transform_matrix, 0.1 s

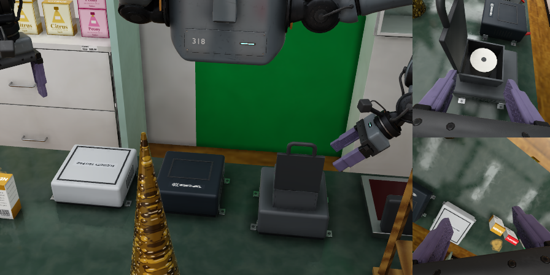R 535 -378 458, 4 4 -100, 70 -72 0, 94. L 320 311 230, 1 -72 -69, -100 -1 0, 75. Camera 1388 130 960, -83 -12 -55, -14 99 0
right matrix: 0.716 0.697 0.044 0.535 0.696 -0.717 0.042 -0.378 0.061 0.000 -0.998 0.458; gripper: 0.094
left matrix: 0.004 -1.000 0.006 0.320 -0.692 -0.007 -0.722 0.311 0.722 -0.002 -0.692 0.230; gripper: 0.075

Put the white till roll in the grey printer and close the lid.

right matrix: 0.716 0.697 0.044 0.535 0.696 -0.717 0.041 -0.379 0.060 0.001 -0.998 0.459
left matrix: 0.005 -1.000 0.004 0.346 -0.692 -0.006 -0.722 0.316 0.722 0.001 -0.692 0.242
